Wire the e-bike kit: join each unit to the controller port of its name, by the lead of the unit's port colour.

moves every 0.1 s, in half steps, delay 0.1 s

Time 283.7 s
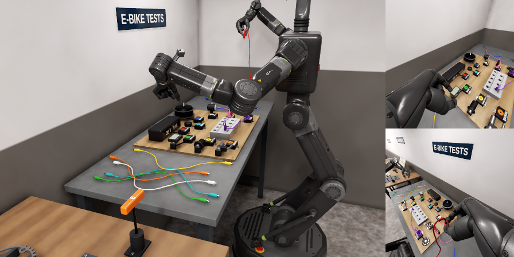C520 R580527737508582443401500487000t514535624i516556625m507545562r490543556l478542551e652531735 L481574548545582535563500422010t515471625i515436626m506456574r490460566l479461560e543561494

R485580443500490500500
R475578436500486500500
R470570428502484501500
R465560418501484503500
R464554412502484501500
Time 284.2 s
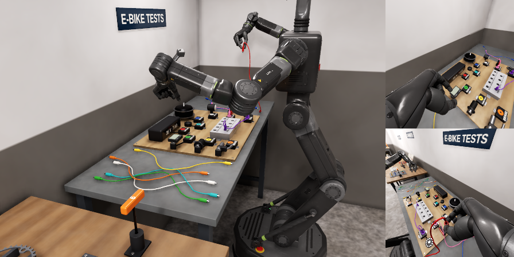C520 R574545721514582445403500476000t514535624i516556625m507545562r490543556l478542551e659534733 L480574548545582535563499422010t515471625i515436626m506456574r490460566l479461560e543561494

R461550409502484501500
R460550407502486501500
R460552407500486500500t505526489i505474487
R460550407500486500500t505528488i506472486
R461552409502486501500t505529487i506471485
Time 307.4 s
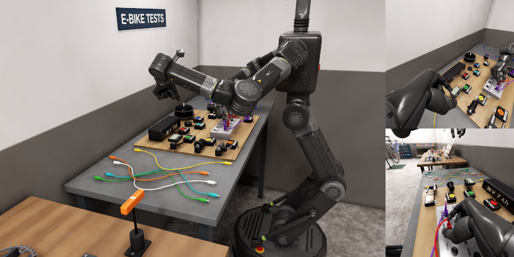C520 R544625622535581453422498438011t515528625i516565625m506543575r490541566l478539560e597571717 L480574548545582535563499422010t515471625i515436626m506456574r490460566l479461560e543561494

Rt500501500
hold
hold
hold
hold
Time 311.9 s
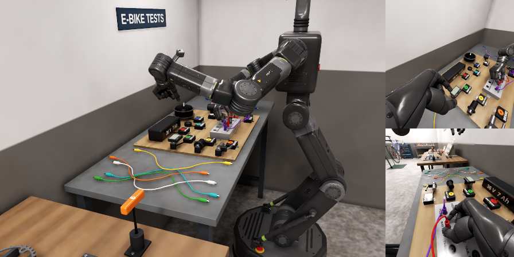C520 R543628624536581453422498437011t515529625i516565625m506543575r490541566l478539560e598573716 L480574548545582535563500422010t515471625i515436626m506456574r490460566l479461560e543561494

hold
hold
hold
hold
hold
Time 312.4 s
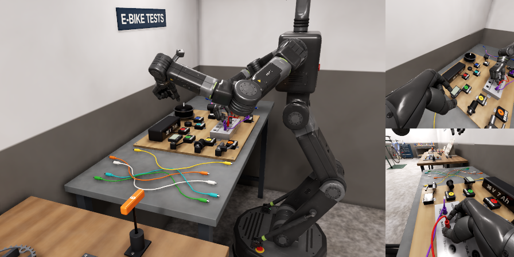C520 R543628624536581453422498437011t515529625i516565625m506543575r490541566l478539560e598573716 L480574548545582535563500422010t515471625i515436626m506456574r490460566l479461560e543561494

hold
hold
hold
hold
hold
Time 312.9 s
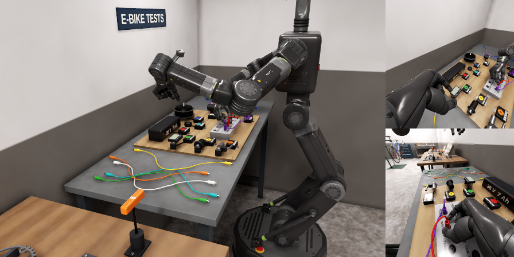C520 R543628624536581453422498437011t515529625i516565625m506543575r490541566l478539560e598573716 L480574548545582535563500422010t515471625i515436626m506456574r490460566l479461560e543561494

hold
hold
hold
hold
hold
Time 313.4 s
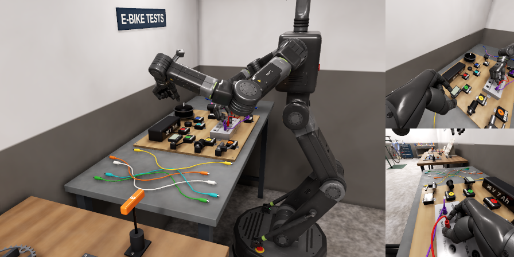C520 R543628624536581453422498437011t515529625i516565625m506543575r490541566l478539560e598573716 L480574548545582535563500422010t515471625i515436626m506456574r490460566l479461560e543561494

hold
hold
hold
Rt500505500i500497501
hold
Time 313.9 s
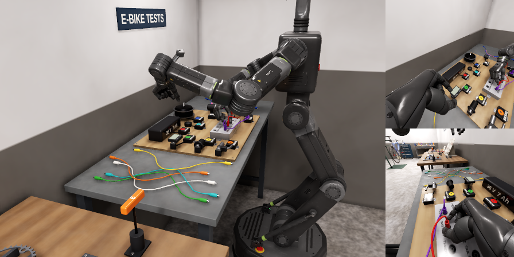C520 R543628624536581453422498437009t515530625i515564625m506543575r490541566l478539560e598573716 L480574548545582535563500422010t515471625i515436626m506456574r490460566l479461560e543561494

Rt500505500i500495500
Rt500505500i501493500
Rt500505500i501493500
Rt500501500i500498500
Rt501511496i502488495m500500499r500500499l501500499
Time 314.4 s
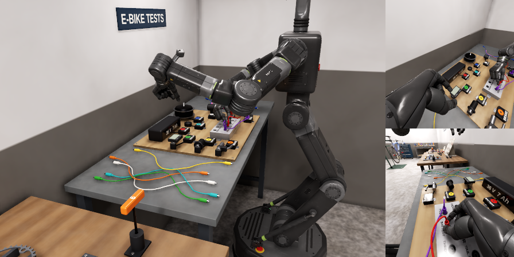C520 R543628624536581453422498437002t515535625i516559627m506543575r490541566l478539560e598573716 L480574548545582535563500422010t515471625i515436626m506456574r490460566l479461560e543561494

Rt502522491i504478490m500500497r500500497l501500497
Rt504531485i506470484
Rm500500497r500500497l501500497
Ri500470484m500500497r500500497l500500498
Rm500500497l500500498
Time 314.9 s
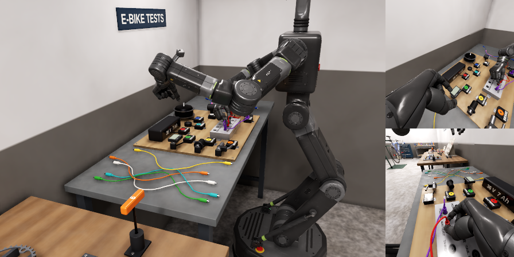C520 R543628624536581453422498437000t513537624i517558625m506544570r490541562l479539556e598573716 L480574548545582535563500422010t515471625i515436626m506456574r490460566l479461560e543561494

Rt507529486i505471485m500500497r500500497l500500498
hold
Rt508530486m500500497r500501497l500501498
R502498501
Rm500500497r500501498l500501498
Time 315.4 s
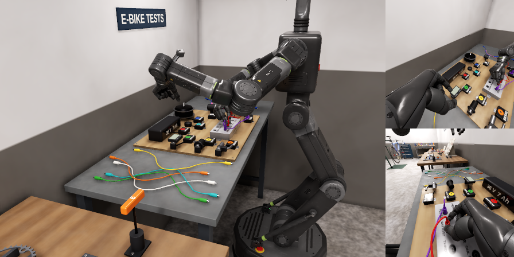C520 R543628624536581453422498437000t514537624i517558625m506544566r490541558l478540553e598573716 L480574548545582535563500422010t515471625i515436626m506456574r490460566l479461560e543561494

hold
Rm500501498r500501499l500501499
hold
hold
hold
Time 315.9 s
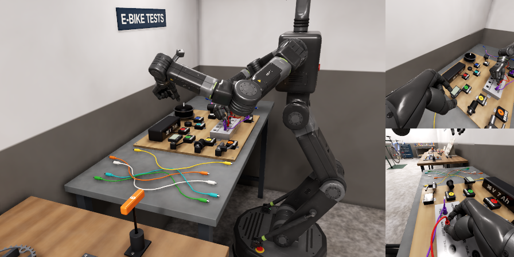C520 R543628624536581453422498437000t514537624i517558625m506545564r490542556l478542551e598573716 L480574548545582535563500422010t515471625i515436626m506456574r490460566l479461560e543561494

hold
R502490501
R503484499502500501500t508530486m500500499r499501499
R498474499503500502500
R492470502505500503500
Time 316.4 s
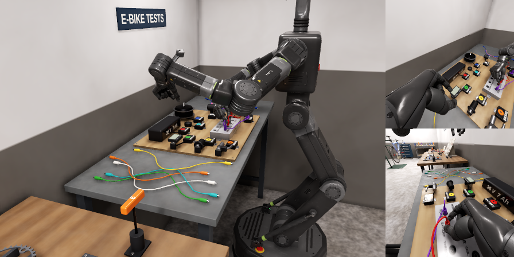C520 R543626623536581454422498437000t515537624i516558625m506545563r490543556l478542551e597571717 L480574548545582535563500422010t515471625i515436626m506456574r490460566l479461560e543561494

R483472504507502504500
R478476505508502503500
R481482504508500503500
R485486505507500504500
R492490502
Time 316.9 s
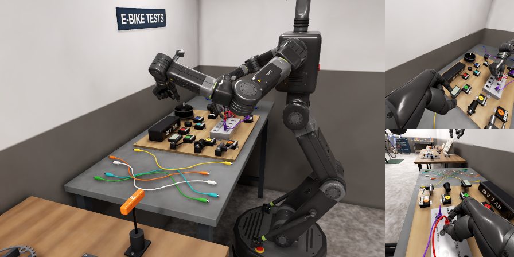C520 R538621624533585459422500438000t516536624i516557625m506545563r490543556l478542551e593567716 L480574548545582535563499422010t515471625i515436626m506456574r490460566l479461560e543561494

hold
R502498501
hold
hold
hold
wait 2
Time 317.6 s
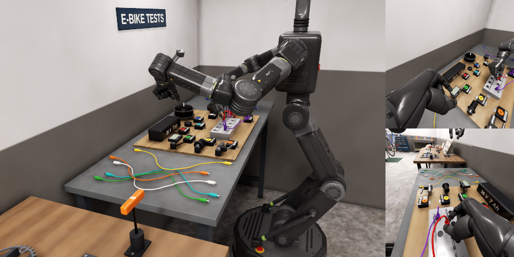C520 R538621624532585459422500438000t516536624i516557625m506545563r490543556l478542551e593567716 L480574548545582535563500422010t515471625i515436626m506456574r490460566l479461560e543561494

hold
R513506501489500495500
R522516502479500491500
R529522502472502489500
R525522502473500490500
R519520500483500494500
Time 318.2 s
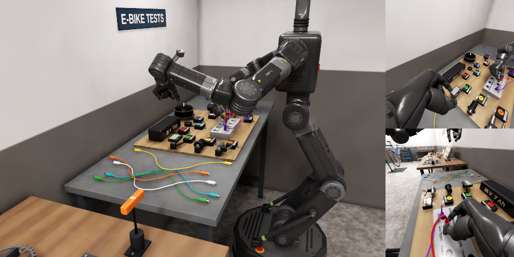C520 R542624624537576446421495438000t516536624i516557625m506545563r490543556l478542551e599574716 L480574548545582535563500422010t515471625i515436626m506456574r490460566l479461560e543561494

R509518501492500497500
R503512499
R500510500
R502508501
R503508502
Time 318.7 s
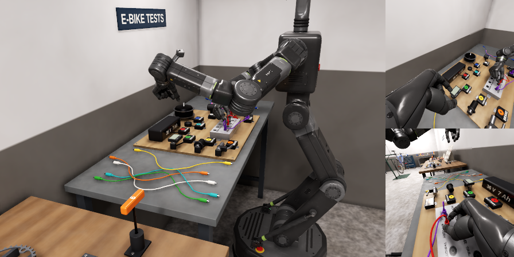C520 R543627624538573444421494439000t517536624i516557625m506545563r490543556l478542551e601577715 L480574548545582535563500422010t515471625i515436626m506456574r490460566l479461560e543561494

hold
hold
hold
R503506502
R503510502
R503514502e497500498
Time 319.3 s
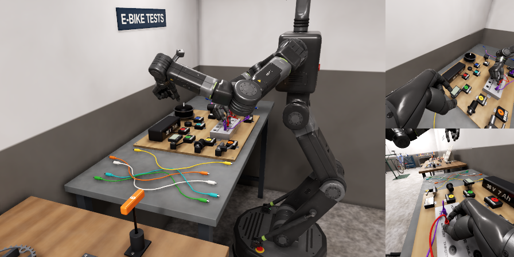C520 R543628624538573443421494439000t517536624i516557625m506545563r490543556l478542551e601578715 L480574548545582535563500422010t515471625i515436626m506456574r490460566l479461560e543561494

R505516503
hold
hold
Rt502530486
hold
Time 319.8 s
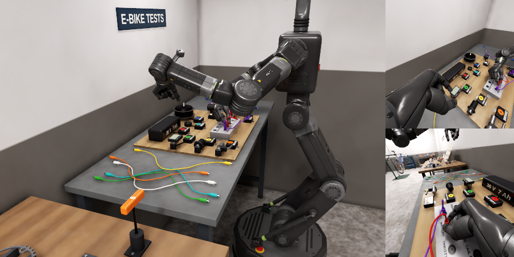C520 R543630624538573443421493439000t519537624i516557625m506545563r490543556l478542551e601578715 L480574548545582535563500422010t515471625i515436626m506456574r490460566l479461560e543561494

hold
R506502502t500516494i502484494
R504496500t501500500i500499500
R504496500t500499500i500501500
R504496500504500500500t501499500i500501500
R507490497515500507500t501499499i500501499
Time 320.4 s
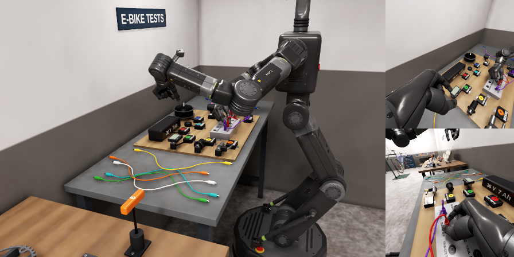C520 R543629624538574444421494439003t518534624i516560626m506545563r490543556l478542551e601577715 L480574548545582535563499422010t515471625i515436626m506456574r490460566l479461560e543561494

R508482495528500516500t501498500i500502500
R509476494538502522500t500496500i500503500
R510474492543502525500t500497500i500503500
R508476491543502525500i500501500
R505480492538500522500t499499500m500499505r500498504l501498502
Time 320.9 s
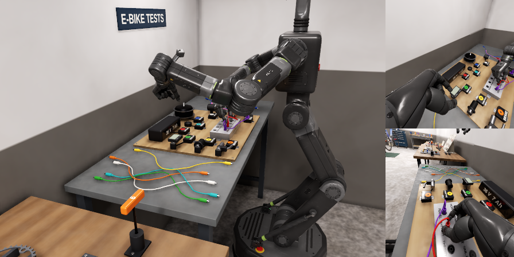C520 R544625623522593472421500438009t519531624i516563626m506545563r490543556l478542551e594565718 L480574548545582535563500422010t515471625i515436626m506456574r490460566l479461560e543561494

R502486497524502515500t498500500m500499504r500499504l501498503
Rt497500501m500499508r500498507l501498506
Rr500500504
Rt498500500i499500500m500501504r500500503
Rm500500502r500500502l500500502
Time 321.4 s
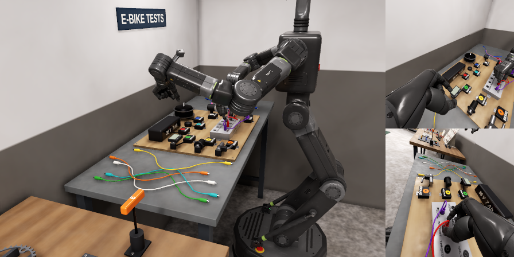C520 R544624623518596478421501439008t515531625i515563626m506544571r490541563l479539558e592564717 L480574548545582535563499422010t515471625i515436626m506456574r490460566l479461560e543561494

Rm500500502r500500502
Rm500500502l500500502
Rt500505500i501494500m500500502r500499502
R502500501
R502502501t500505500i501494500
Rt500501500i500497499
Rt500505499i501493498m500500499r500500499l501500499
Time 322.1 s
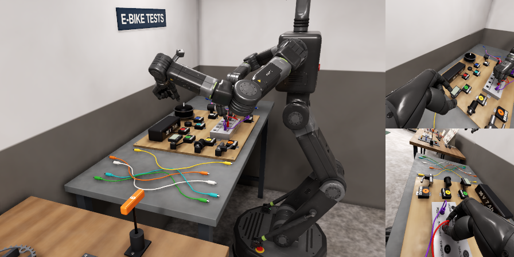C520 R544624623518596478421501439000t515536624i516557626m506543574r490540566l478539560e592565717 L480574548545582535563500422010t515471625i515436626m506456574r490460566l479461560e543561494

Rt500502500i500499500m500501500r501500500l501500500
Rt500503499i500497499r500500499
Rt500508497i501492497m500500498r500501498l500501498
Rt501511496i502489496m500500497r500500497l501500497
Ri502489496m500500497r500500497l501500497
Rt501511497i502488496m500500497r500500497l501500498
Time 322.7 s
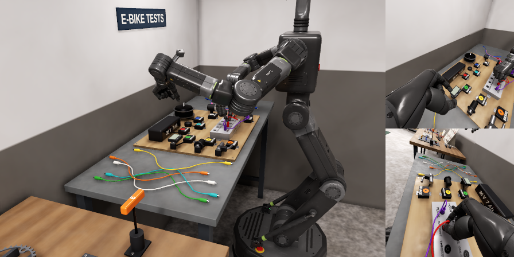C520 R544625623518596478421501439000t515538624i516554625m506544571r490540563l479539557e592565717 L480574548545582535563500422010t515471625i515436626m506456574r490460566l479461560e543561494

R502502501t501512496m500500497r500500497l500500498
R503506502m500500497r500500497l500500498
R502508504t501510496i502490496m500500497r500500497l500500498
R502510504t500508498i501492498m500500497l500501498
Rt501506498i501494498m500500497r500501498l500501498
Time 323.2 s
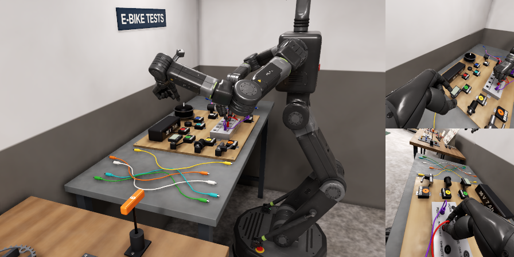C520 R543625623517596478421500439000t515538624i517554625m507544567r490540559l479540554e592565717 L480574548545582535563500422010t515471625i515436626m506456574r490460566l479461560e543561494

hold
Rt501505499i501495498r499502499l500501499
Rt500504499i500496499m500500501r499501501l500500501
Rm500500502
Rr500500502
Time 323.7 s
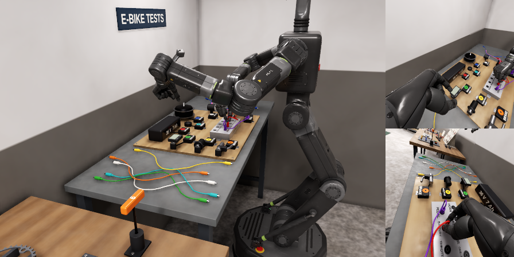C520 R543625623517596478421500439000t516537624i516554626m507544566r490542558l478540553e592565716 L480574548545582535563500422010t515471625i515436626m506456574r490460566l479461560e543561494

Rt500504499i501497499m500500502l501500501
R503502502t500503499m500500502r500500502l501500502
R503498502i501498499m500500502r500499502
R503492502t500502500m500500502r500499502l500499502
Ri500498500m500500502r500499502l500499502
Rt500503499i500497499
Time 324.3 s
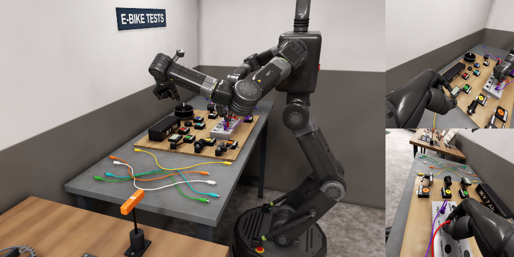C520 R544625623518596478421501439000t516538624i517554625m507544569r490541562l479540556e592565717 L480574548545582535563500422010t515471625i515436626m506456574r490460566l479461560e543561494

Rt500502499
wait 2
R502496501t500501500i500499500m500500501
Rt499497500i499504500m500500502r500500502l500500501
Rt500493500i499509500m500500503l500500502
Rt500492500i499510500m500500503r500500502
Ri499507500r500500502l501500502
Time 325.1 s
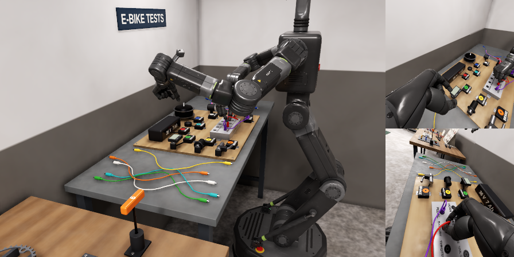C520 R543625623518596478421501439004t515533624i516560625m507544573r490540564l478539558e592565717 L480574548545582535563500422010t515471625i515436626m506456574r490460566l479461560e543561494

hold
hold
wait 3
R501486503
R498466506502500501500
R495440518
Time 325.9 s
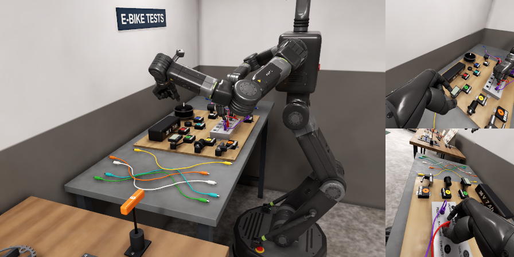C520 R543623623518596478421501439010t515529624i515564625m507544574r490540566l479539560e592564717 L480574548545582535563500422010t515471625i515436626m506456574r490460566l479461560e543561494

R493420533503504502500
R490414560507508504500
R492418586510514506500
R497428608513518509500e561438549
R505438618515520510500e577444550
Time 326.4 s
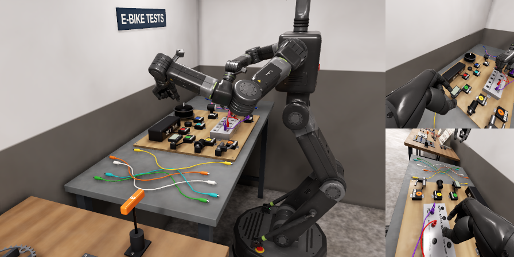C520 R541605636513598483417501444010t515529624i515564625m507544574r490540566l479539560e599551726 L480574548545582535563500422010t515471625i515436626m506456574r490460566l479461560e543561494

R515450624515520510500e593448548
R527464624516520508500
R536478625516520508500
R543488625517520506500
R549496624517520506500
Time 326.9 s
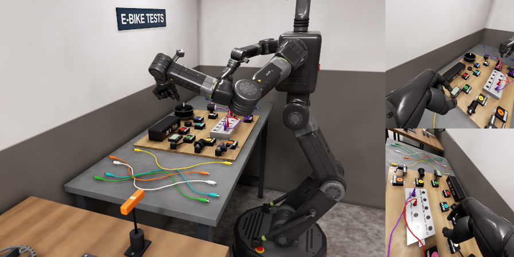C520 R545596666503600494409500459010t515529624i515564625m507544574r490540566l479539560e625542735 L480574548545582535563500422010t515471625i515436626m506456574r490460566l479461560e543561494

R553498625517518506500
R553498625517518506500
R551498623518520505500
R547498619517520504500
R542500605515516503500
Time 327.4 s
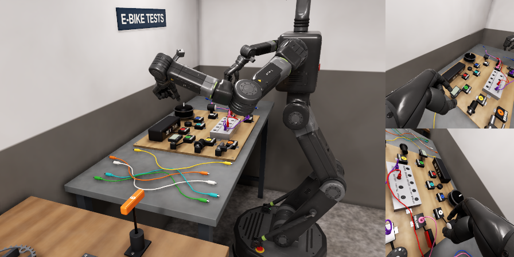C520 R557596697498600509403500475010t515529624i515564625m507544574r490540566l479539560e653538735 L480574548545582535563500422010t515471625i515436626m506456574r490460566l479461560e543561494

R535500587512514503500
R527500569511510502500
R517500547509508501500
R509498523
hold
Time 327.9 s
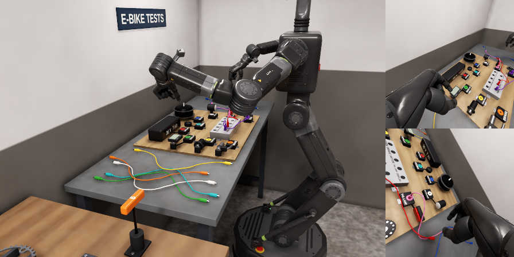C520 R564596715498598518401500484010t515529624i515564625m507544574r490540566l479539560e664535732 L481574548545582535563500422010t515471625i515436626m506456574r490460566l479461560e543561494

hold
hold
hold
R498500499
hold
R498502499
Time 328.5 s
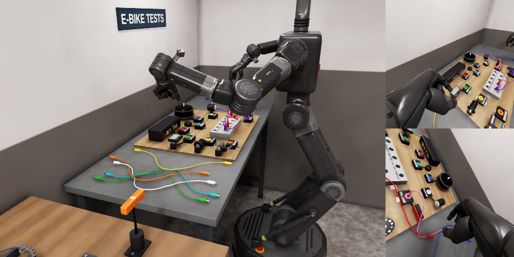C520 R564596715498598518401500484010t515529624i515564625m507544574r490540566l479539560e663535732 L480574548545582535563500422010t515471625i515436626m506456574r490460566l479461560e543561494

hold
hold
hold
R500526512506492502500
R500558526514484504500
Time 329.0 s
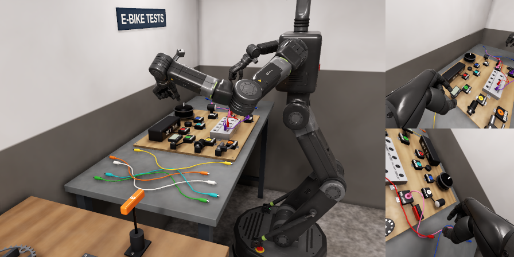C520 R564599716496598520402500482010t515529624i515564625m507544574r490540566l479539560e663536732 L480574548545582535563500422010t515471625i515436626m506456574r490460566l479461560e543561494

R502594542523476505500
R501610550528470508500
R502624556531468511500
R502620556530468512500
R502598544526472512500
